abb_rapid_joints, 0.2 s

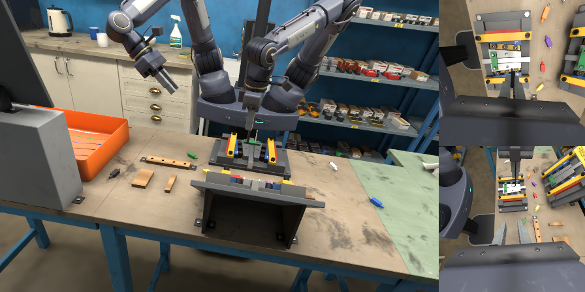R joints -9 23 -41 93 36 85 50, 432 -251 214, 0 71 -70, 100 1 0, 24. L joints -20 42 15 89 -29 67 -50, 457 7 138, -3 1 -100, 99 -14 -3, 6. Torso joints 579. Base. Camera 1174 -26 487, -85 -6 -52, -14 99 10
T_ROB_R: MoveAbsJ [-9.3,22.7,-40.7,93.2,36.0,85.3,50.4], vmax, fine, tool0;
T_ROB_R: g_MoveTo 23.8;
T_ROB_L: MoveAbsJ [-19.8,41.9,15.1,88.6,-29.3,66.7,-50.0], vmax, fine, tool0;
T_ROB_L: g_MoveTo 5.6;
Set_torso [579.3];
Set_base [0.0,0.0,0.0];

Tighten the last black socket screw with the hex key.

T_ROB_L: MoveAbsJ [-23.7,39.2,8.6,91.5,-25.1,64.9,-24.5], vmax, fine, tool0;
T_ROB_L: g_MoveTo 0.4;
